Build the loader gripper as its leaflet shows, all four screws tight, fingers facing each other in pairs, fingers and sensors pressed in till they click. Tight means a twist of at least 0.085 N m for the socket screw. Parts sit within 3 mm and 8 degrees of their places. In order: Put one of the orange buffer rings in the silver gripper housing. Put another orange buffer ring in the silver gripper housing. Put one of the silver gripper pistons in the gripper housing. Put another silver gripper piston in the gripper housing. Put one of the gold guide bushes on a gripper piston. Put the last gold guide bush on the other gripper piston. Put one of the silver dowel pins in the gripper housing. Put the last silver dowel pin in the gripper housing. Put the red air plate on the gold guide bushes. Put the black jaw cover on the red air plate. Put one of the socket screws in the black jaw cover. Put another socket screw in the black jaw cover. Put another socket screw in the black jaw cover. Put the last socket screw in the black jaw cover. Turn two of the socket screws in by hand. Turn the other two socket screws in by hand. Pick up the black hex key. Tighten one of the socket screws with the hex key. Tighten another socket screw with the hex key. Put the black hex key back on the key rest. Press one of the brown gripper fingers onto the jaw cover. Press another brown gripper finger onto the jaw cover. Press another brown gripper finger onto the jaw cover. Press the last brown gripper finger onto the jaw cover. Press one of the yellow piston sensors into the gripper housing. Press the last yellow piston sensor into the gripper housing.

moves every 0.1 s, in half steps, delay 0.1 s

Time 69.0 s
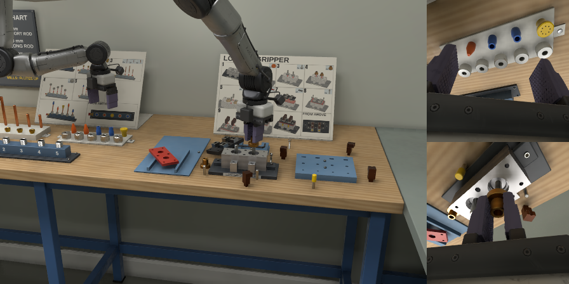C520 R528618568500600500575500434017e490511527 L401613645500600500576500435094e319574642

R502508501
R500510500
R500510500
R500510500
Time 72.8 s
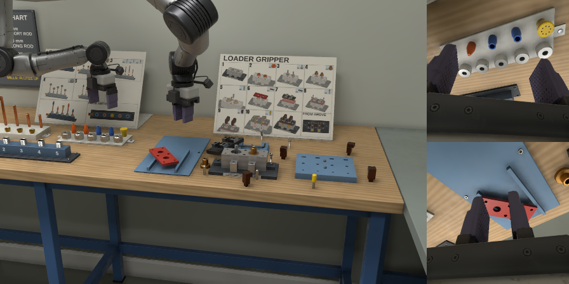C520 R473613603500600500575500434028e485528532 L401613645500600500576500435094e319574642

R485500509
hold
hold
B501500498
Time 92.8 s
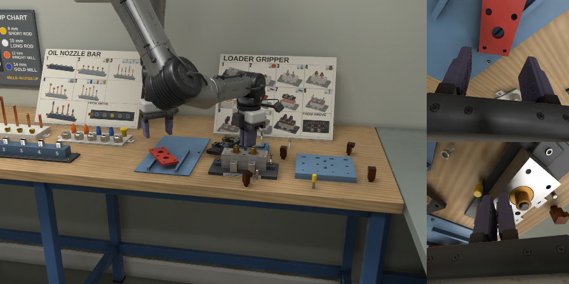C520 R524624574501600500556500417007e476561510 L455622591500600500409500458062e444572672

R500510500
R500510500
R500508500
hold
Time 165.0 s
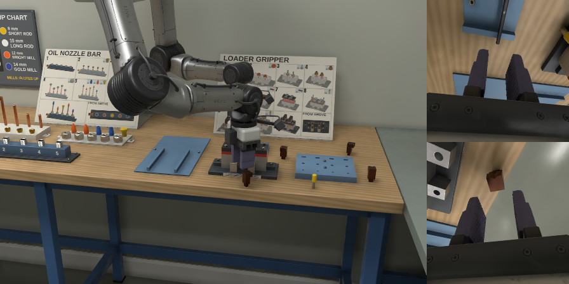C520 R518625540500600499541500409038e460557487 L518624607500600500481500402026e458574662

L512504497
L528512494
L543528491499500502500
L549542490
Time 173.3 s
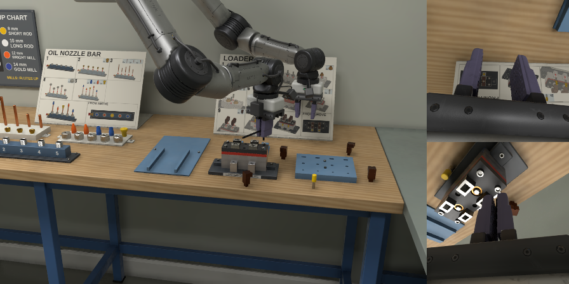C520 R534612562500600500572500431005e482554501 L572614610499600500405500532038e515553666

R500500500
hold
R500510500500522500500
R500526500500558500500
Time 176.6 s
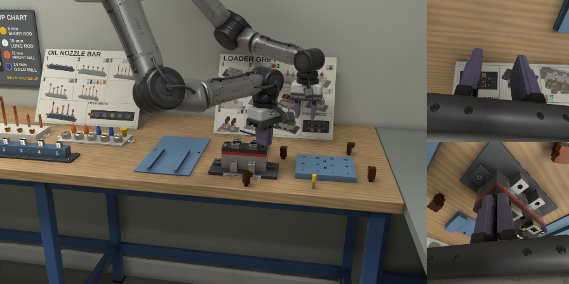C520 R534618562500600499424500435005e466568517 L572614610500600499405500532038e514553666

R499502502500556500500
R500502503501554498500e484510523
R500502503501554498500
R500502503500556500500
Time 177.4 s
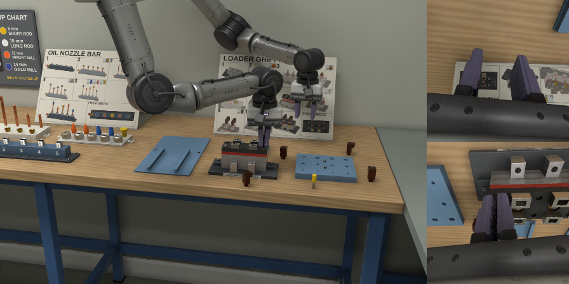C520 R534618562500600500400500505005e459572528 L572614610500600499405500532038e514553666

R500500500500500500500
hold
hold
hold
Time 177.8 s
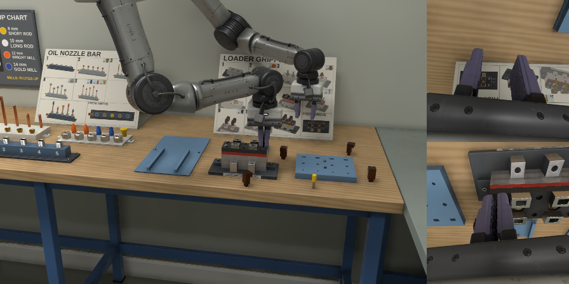C520 R534618562500600500400500505005e459572528 L572614610500600500405500532038e514553666

hold
R500502503500514500500
R500502503499530502500
R500502503499536502500 L500500500
R500502503500534500500
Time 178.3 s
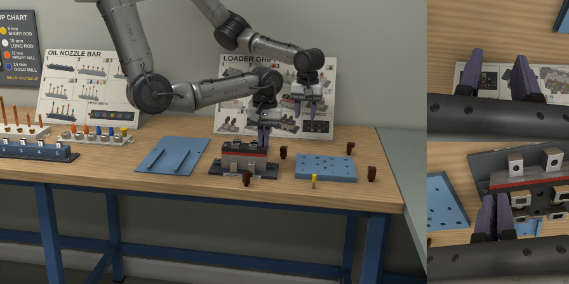C520 R534618562500600500402500518005e459572530 L572614610500600499405500532038e514553666

R500502503500526500500
R500502503500518500500
R502500501500496500500
hold
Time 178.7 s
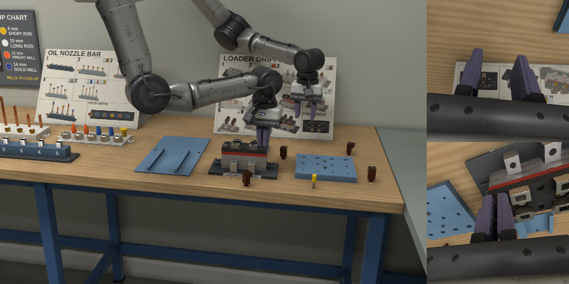C520 R534618562500600500405500532005e457572534 L572614610500600499405500532038e514553666

hold
hold
hold
R500486500501490498500
R500472500501472498500
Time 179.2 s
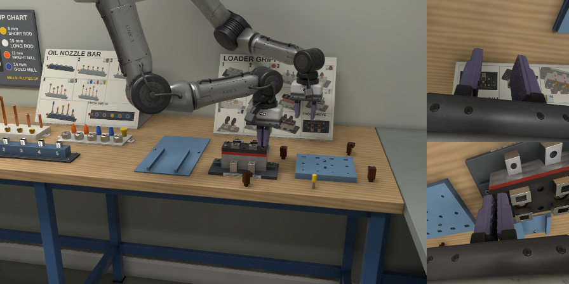C520 R534618562500600500404500529005e458572533 L572614610500600499405500532038e514553666

R500468503500438500500
R502476501500404500500e532486441
R504486508500390500500e540480437
R503496515500388500500
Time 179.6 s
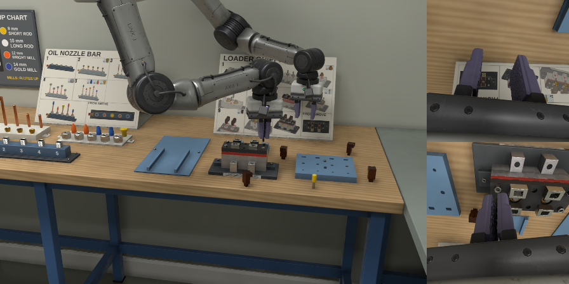C520 R534612562501600500401501484005e461571525 L572614610500600500405500532038e514553666

R503500522500388500500 L500500500
R504500524500388500500
R505500522499388502500
R505500522499388502500
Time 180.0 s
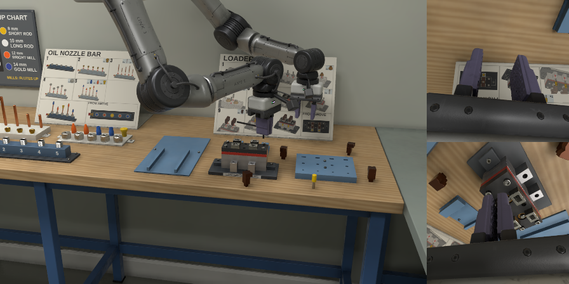C520 R535612567501600500448501415005e470566516 L572614610500600500405500532038e514553666

R505498519502388501500e548468472
R501500511502388501500e546466470
R500500503500396500500
R502500501500408500500
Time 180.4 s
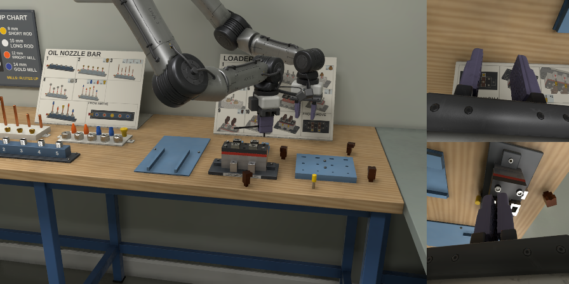C520 R536612570500600500531500405005e481559510 L572614610500600500405500532038e514553666

R500500500500438500500
R500498500500468500500
hold
hold
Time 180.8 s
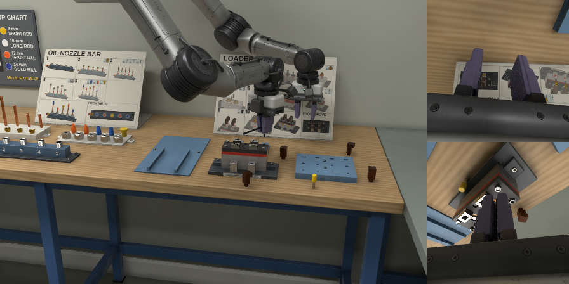C520 R536612570500600500572500431005e485555507 L572614610500600500405500532038e514553666

R500500500500500500500
hold
R500504500500492500500
R500518500500452500500
R501530498500416500500
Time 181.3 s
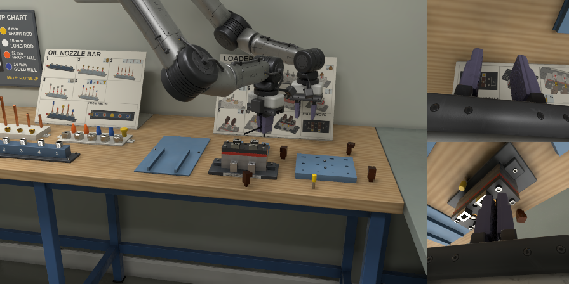C520 R536612571500600500575500434005e485555507 L572614610500600500405500532038e514553666

R501524498500438500500
R501510498500478500500
hold
hold
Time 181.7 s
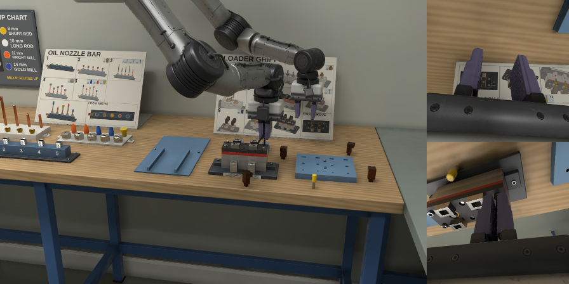C520 R536617570500600500595500470005e488552506 L572614610500600500405500532038e514553666

hold
R500502500
R499504502
R499508502
R500508500500504500500
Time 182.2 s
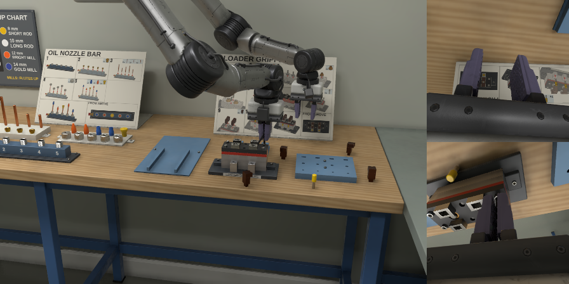C520 R536617571500600500595500470005e488552506 L572614610500600500405500532038e514553666

R501506498500524500500
R501502498500544500500
R500502497500552500500
R500502497500556500500
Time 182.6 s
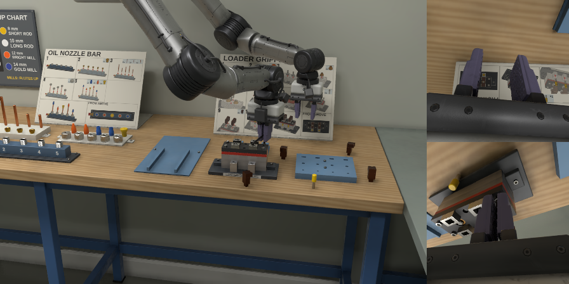C520 R536618571500600501586500449005e487554508 L572614610500600500405500532038e514553666

R498502499500556500500
R498502499499556502500
R498502499500556500500e487512510
R500500500500496500500
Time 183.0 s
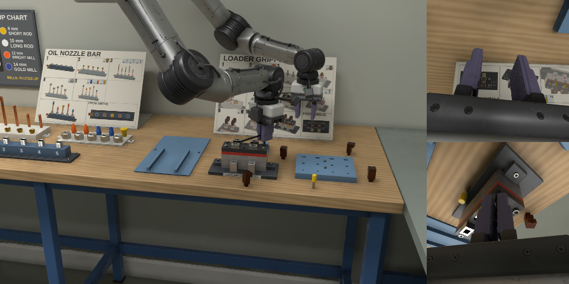C520 R536618571500600500559500419005e483558510 L572614610500600500405500532038e514553666

hold
hold
hold
hold
R498502499500514500500
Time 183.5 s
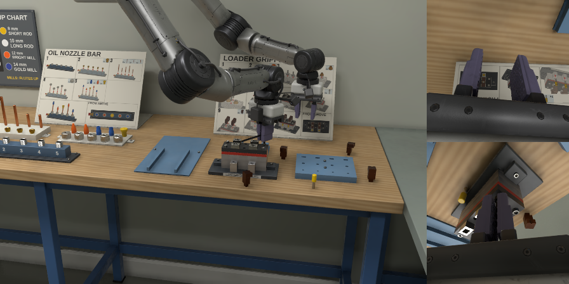C520 R536618571500600500564500423005e483557510 L572614610500600500405500532038e514553666

R498502499500528500500
R498502499500534500500
R498502499500534500500
R498502499500536500500
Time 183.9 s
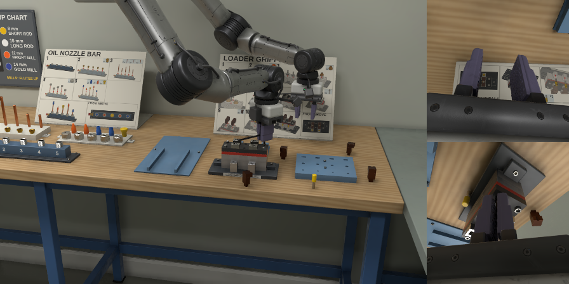C520 R536618570500600500551500414005e482558511 L572614610500600500405500532038e514553666

R498500499500498500500
hold
hold
hold
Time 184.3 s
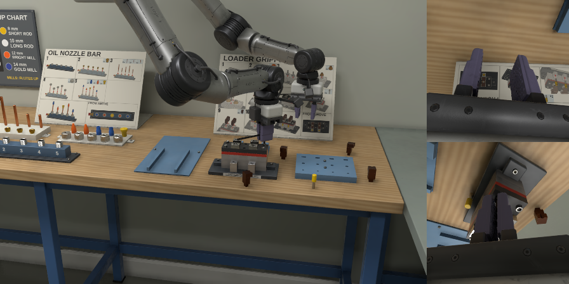C520 R536618570500600501546500411005e481559511 L572614610500600500405500532038e514553666

hold
R500486500499488502500
R496472502499476502500
R479468504500466500500
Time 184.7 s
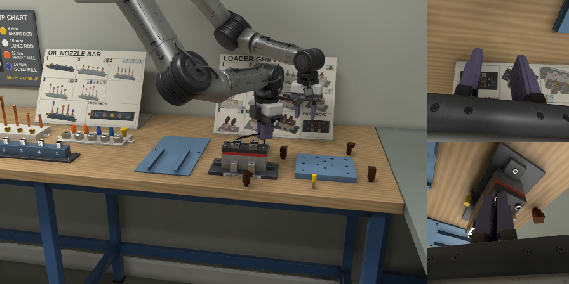C520 R536616571500600500552500414005e482559511 L572614610500600500405500532038e514553666

R453476508500458500500
R404488518500456500500
R368496525499456502500
R393500520499460502500
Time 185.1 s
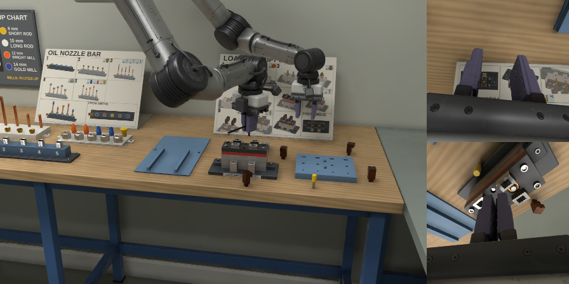C520 R521612573500600500575500434005e479558505 L573614610500600499405500532038e514553666

R446500511502464501500
R483500505502476501500
R493500502500488500500
hold
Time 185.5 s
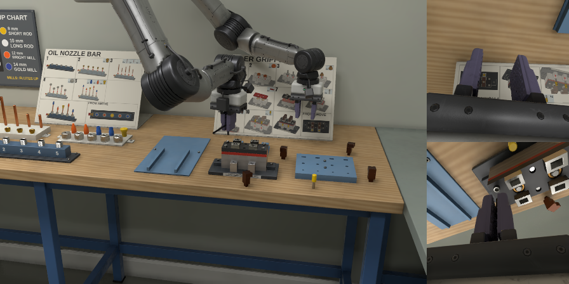C520 R509612576500600500588500453005e475559502 L572614610500600499405500532038e514553666

hold
hold
hold
hold
R500516500500514500500
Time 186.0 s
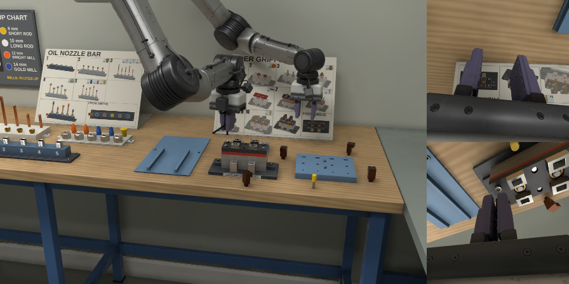C520 R509612576500600500589500454005e475559502 L572614610500600500405500532038e514553666

R502532501500526500500
R499526502500520500500
R500510500
hold
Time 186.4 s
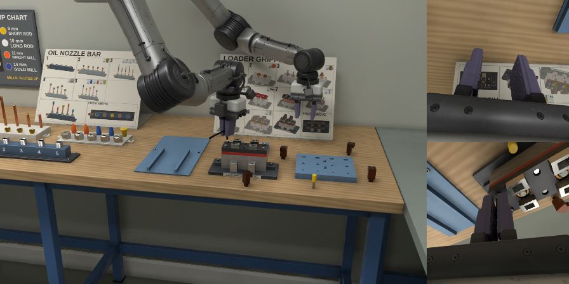C520 R509616576500600500582500443005e472561503 L572614610500600500405500532038e514553666

R501502498
hold
hold
hold
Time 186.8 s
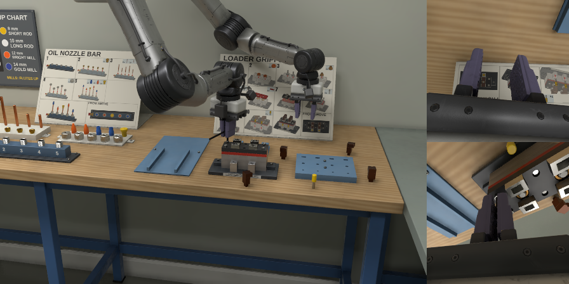C520 R509617576500600500582500443005e472561503 L572614610500600500405500532038e514553666

R498502499
R497508500
R500510500500504500500
R500508500500524500500e493504505
R500502500500544500500
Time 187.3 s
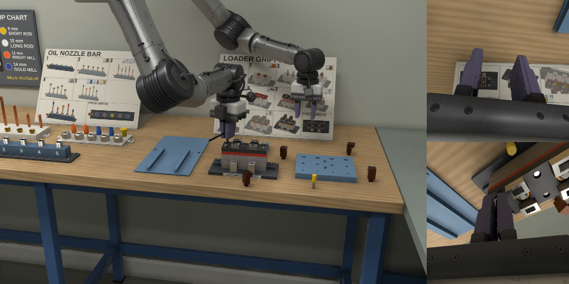C520 R509618576500600500580500440005e472561504 L572614610500600500405500532038e514553666

R500502500500554500500
R500502500500552500500
R500502500500540500500
R500502500500526500500
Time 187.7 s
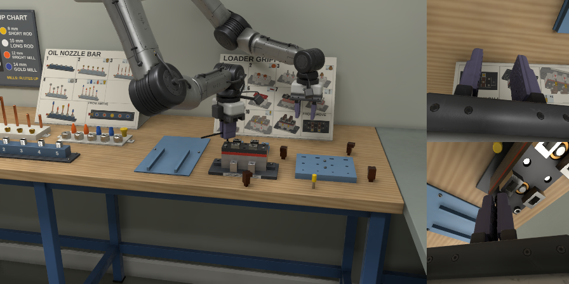C520 R509618576500600500553500415005e467564506 L572614610500600499405500532038e514553666

R500502500500520500500
R500502500500518500500
R500502500500518500500
R500502500500518500500
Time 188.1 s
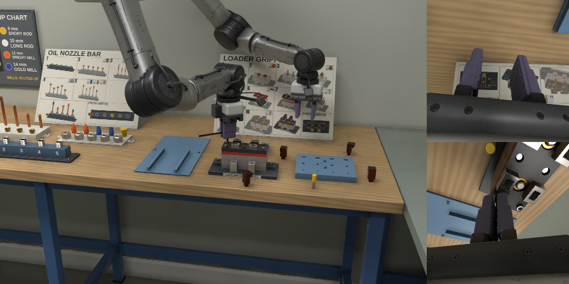C520 R509618576500600500539500408005e465565507 L572614610500600500405500532038e514553666

R500502500500520500500
R500502500500520500500
R499502502500518500500
R499502502500518500500
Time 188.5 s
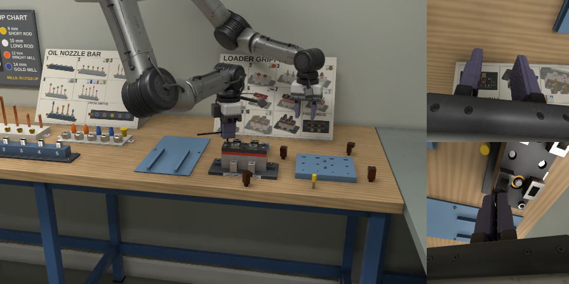C520 R509618576500600500525500403005e462567509 L572614610500600500405500532038e514553666

R499502502500518500500
R499502502500520500500
R499502502500534500500
R499502502500544500500
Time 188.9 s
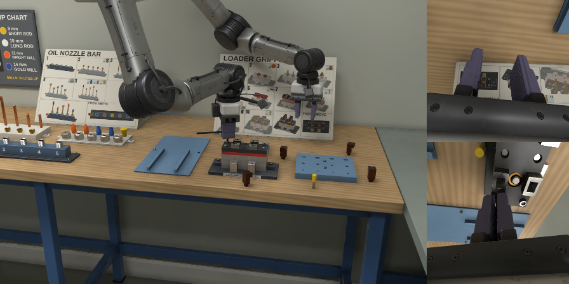C520 R509618576500600500510500400005e460568510 L572614610500600499405500532038e514553666

R499502502500530500500
R499502502502512501500
hold
hold
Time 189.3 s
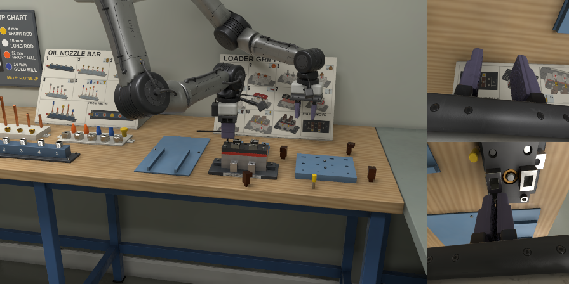C520 R509618576500600500491500400005e457569513 L572614610500600499405500532038e514553666

R499502502500522500500e493504505
R499502502500546500500
R499502502500554500500
R499502502500556500500
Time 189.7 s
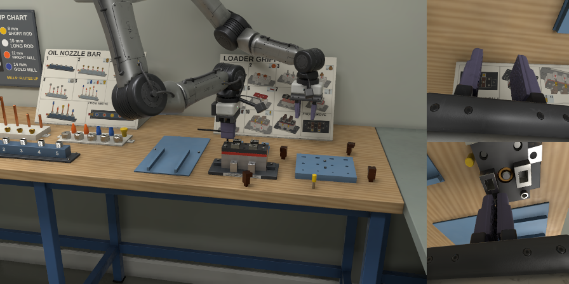C520 R509618575500600500470500405005e455570514 L572614610500600499405500532038e514553666

R499502502500556500500
R499502502500556500500
R499502502501556498500
R499502502501556498500e475508526
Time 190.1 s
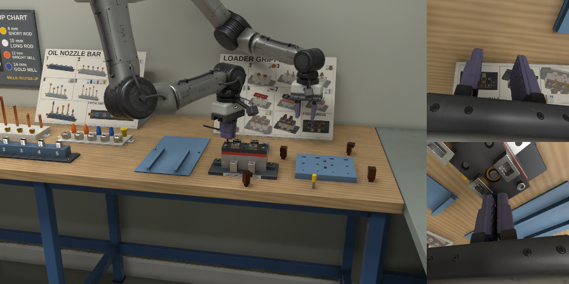C520 R509618575500600499433499425005e449573521 L572614610500600499405500532038e514553666

R499502502500556500500
R499502502500552500500
R500502503500534500500
hold
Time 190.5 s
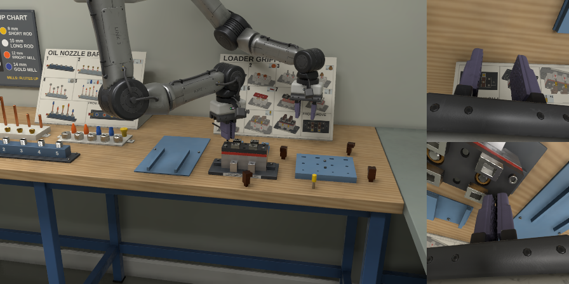C520 R509618575500600500411500455005e443574527 L572614610500600499405500532038e514553666

R500500500500500500500
hold
hold
hold
hold
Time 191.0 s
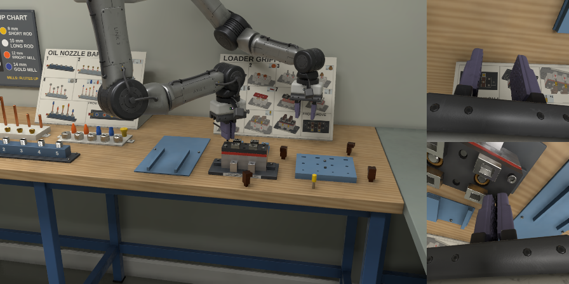C520 R509618575500600500410500456005e443575527 L572614610500600500405500532038e514553666

R500500503500514500500
R499502502500530500500
R500502503500536500500 L500500500
R500500500500490500500
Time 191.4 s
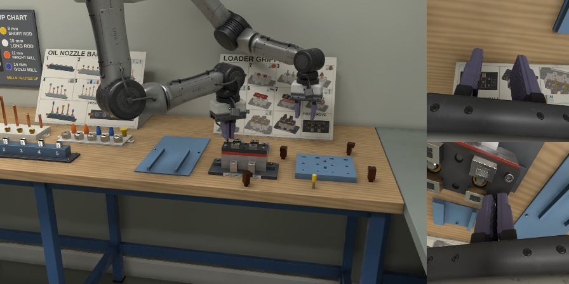C520 R509618575500600500405500468005e441575529 L572614610500600499405500532038e514553666

hold
hold
hold
hold
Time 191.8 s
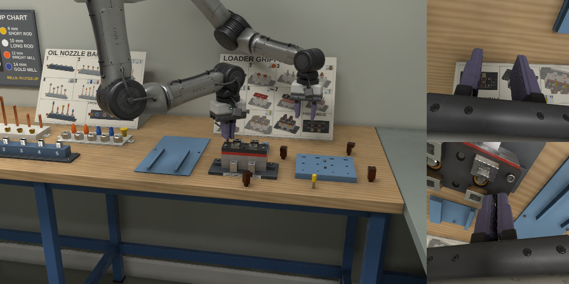C520 R509618575500600500408500461005e442575529 L572614610500600500405500532038e514553666

R500486500500488500500
R500472500500472500500
R501470498500446500500 L500500500
R499476494500420500500e545486444
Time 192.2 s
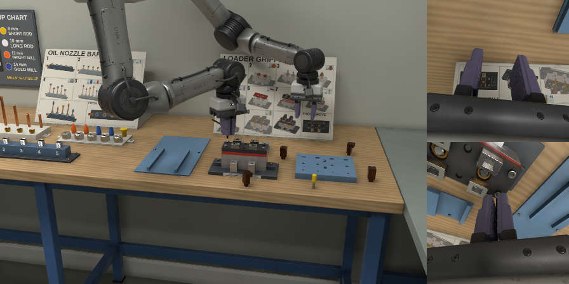C520 R509614575500600500415500447005e443575527 L572614610500600500405500532038e514553666

R498486486500410500500e546482432
R497494478499408502500e542478431
R494500475500406503500
R494500475502408501500
